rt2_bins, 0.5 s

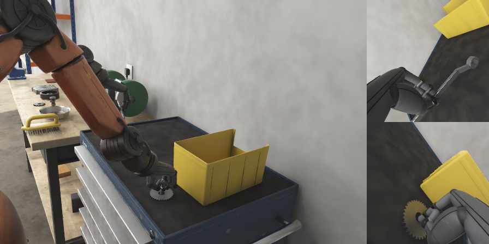R 521 14 10, 11 1 -99, 99 11 11, 0, tips 17 37 67, 15 39 104, 5 37 62, -8 34 56. L 549 379 135, 14 -6 -99, -91 39 -15, 0, tips 13 -32 104, 18 -44 105, 4 -43 105, -11 -40 102. Camera 181 -563 455, 53 78 -34, 84 -54 6

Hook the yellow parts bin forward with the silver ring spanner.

0 128 82 127 128 128 128 255 128 128 128 127 131 128 128 128 128 128 128 128 128 128 128 128 128 128 255 129 129 128 128 128 128 128 128 129 128 128 128
